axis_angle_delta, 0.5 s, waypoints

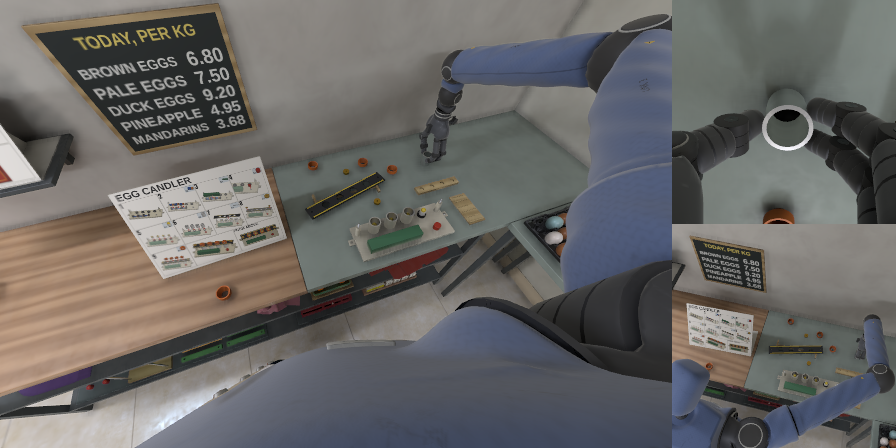R 855 -619 50, 0 0 -100, -100 -9 0, 34, tips 0 -28 176, 15 28 178, -15 28 178. Base. Head -14 56. Camera 127 -26 787, 54 -13 -83, -25 -97 0

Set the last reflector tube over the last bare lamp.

position: -5.9 3.2 3.0; gripper: 2.0; thumb: 0.0 0.7 -0.3; index: 0.0 -0.4 -0.1; middle: 0.0 -0.5 -0.1
base: 0.0 0.0 0.0
